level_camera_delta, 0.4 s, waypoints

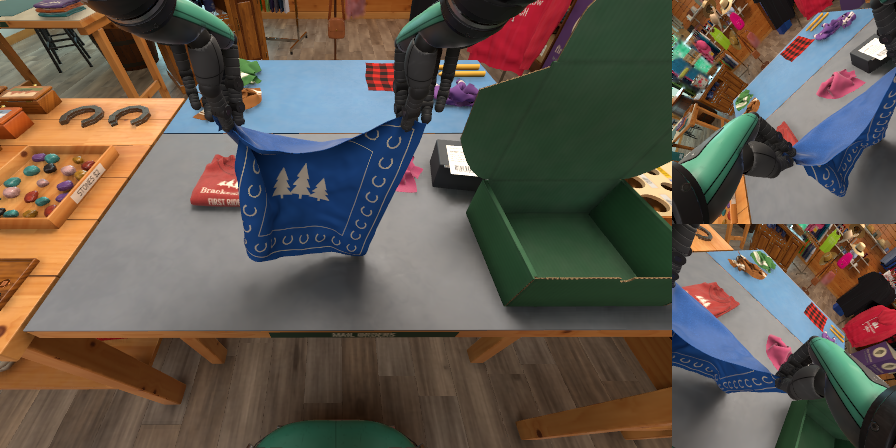R 90 187 335, 0 100 0, -15 0 99, 0, tips 14 42 125, 19 52 126, 4 49 125, -13 47 122, -28 49 109. L -134 183 335, 0 100 0, -14 0 -99, 0, tips 13 -38 125, 25 -47 125, 3 -50 126, -13 -47 122, -27 -49 109. Base. Head 0 43. Camera 498, 0 76 65, 100 0 0

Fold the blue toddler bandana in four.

R508500525500499501501t502522490i500486494m500495497r500500500l500500500 L509499525501501500500t504475490i495510496m502507497r500500500l500500500 B478508500
